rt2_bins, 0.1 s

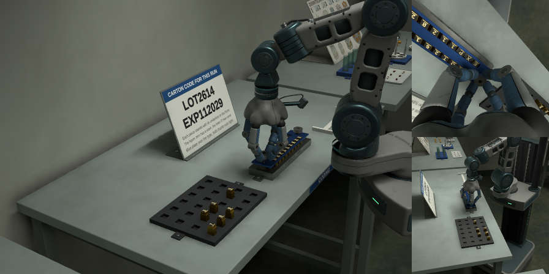R 427 -58 967, 1 0 -100, 70 72 0, 19, tips 0 -18 156, 18 0 157, 0 20 157, -20 0 156. Base. Camera 706 1186 1604, -9 -90 -42, -99 11 -3

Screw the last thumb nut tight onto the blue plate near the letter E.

0 128 128 127 128 128 128 248 128 128 128 128 128 128 128 128 128 128 128 128 128 128 128
